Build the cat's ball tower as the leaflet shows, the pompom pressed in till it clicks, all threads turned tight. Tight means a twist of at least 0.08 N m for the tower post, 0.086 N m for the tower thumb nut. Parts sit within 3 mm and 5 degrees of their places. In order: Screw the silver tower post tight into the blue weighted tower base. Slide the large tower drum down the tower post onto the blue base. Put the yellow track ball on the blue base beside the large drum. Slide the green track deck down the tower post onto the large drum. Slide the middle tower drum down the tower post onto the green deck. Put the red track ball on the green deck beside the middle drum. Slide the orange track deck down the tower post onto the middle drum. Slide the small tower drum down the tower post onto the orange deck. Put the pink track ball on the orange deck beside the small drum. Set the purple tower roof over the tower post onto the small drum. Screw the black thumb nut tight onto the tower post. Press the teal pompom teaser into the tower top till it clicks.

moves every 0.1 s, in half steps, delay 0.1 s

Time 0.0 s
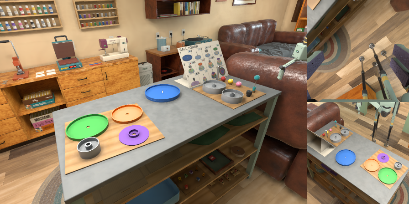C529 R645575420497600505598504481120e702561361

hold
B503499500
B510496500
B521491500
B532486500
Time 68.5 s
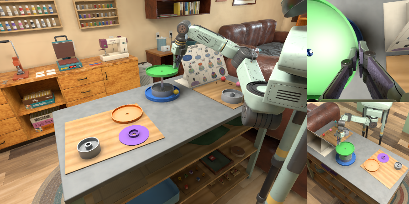C529 R529585524484596524591505542003e611563469

R500542500e514520504
R502558499e520526504
R502574499e521536506
R500582500e521544506
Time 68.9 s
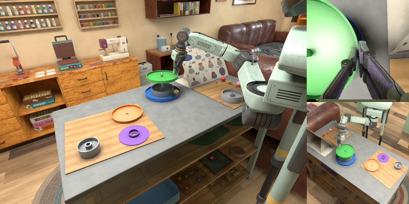C529 R529596524484596524591504542003e613568470

R500572500e515540505
R500552500e513530502
R502530499
R500514500
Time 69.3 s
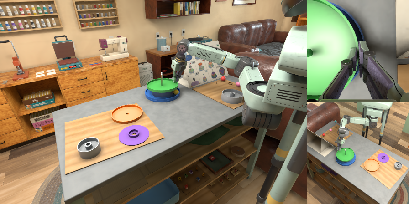C529 R529610524484596524591505542003e617576471

hold
hold
R500502500502500499512
hold
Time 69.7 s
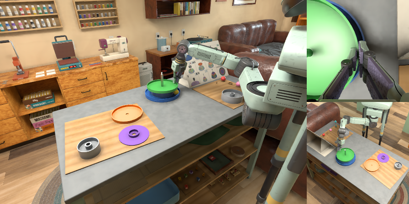C529 R529611524484596523591505542003e617577471

R500502500500500500500
hold
hold
hold
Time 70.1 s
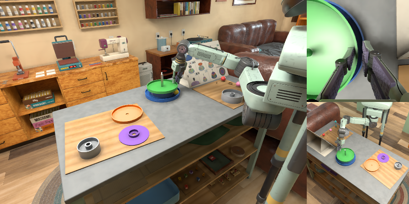C529 R529611524484596524591504542017e617577471

R500496500
R500484500
R506470498500504500500
R518460490501510502500
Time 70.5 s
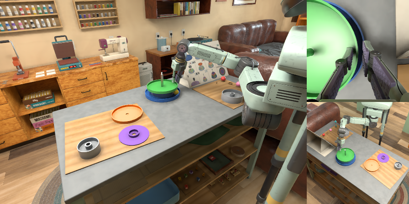C529 R529609524484596524591504542018e617577471

R540462479503518500526e534474484
R559468467504526499500e557474474
R574476460506534500500e564480470
R579484457506536500500e565484467
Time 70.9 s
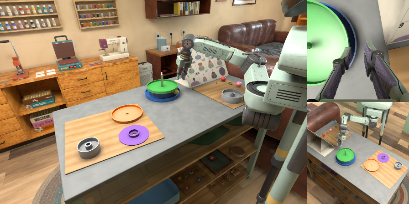C529 R539601518488595529596504528029e624572468

R582490457504538499500e566486463
R581492456503538500500e562486462
R581494456502538499500e558488460
R581498456503538497500e554486458
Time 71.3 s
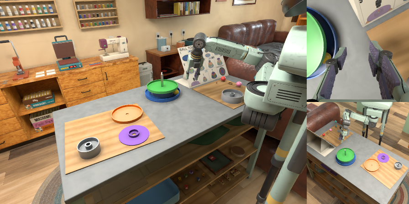C529 R556599509496594535600504500044e638569460

R582498454505538496500
R582498454505538496500e551484452
R582500454503538497500e550458435
R581502456503538497500e547458432
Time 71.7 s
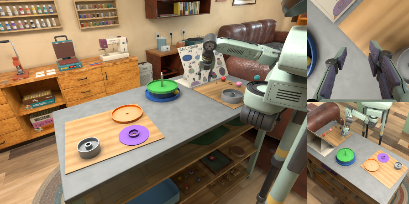C529 R573598499508592538596503473044e650566450

R582504454502540496500e544472438
R579506457502538496500e538488446
R582508454502538496500e538492443
R580510454502538496500e536496444
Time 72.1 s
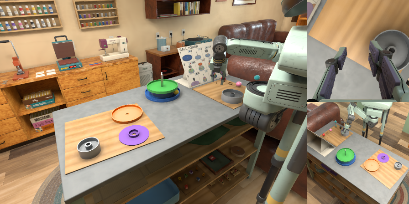C529 R591600489521591536585502447044e660560436

R577516457502536496500
R568524462500532494500e530528468
R550528472502524496500e523548490
R528528486500514497500e514544504
